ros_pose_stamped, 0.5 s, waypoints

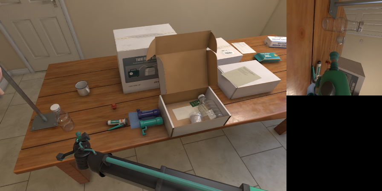R 664 782 148, 86 31 -41, 29 38 88, 40. Camera 231 538 831, 66 -14 -74, -22 -98 -1
pose: {position: {x: 0.6639, y: 0.7816, z: 0.1484}, orientation: {x: 0.389, y: 0.745, z: 0.399, w: 0.366}}
gripper: {position: 0.0400}

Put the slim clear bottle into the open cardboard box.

pose: {position: {x: 0.7284, y: 0.8592, z: 0.0734}, orientation: {x: 0.424, y: 0.618, z: 0.548, w: 0.373}}
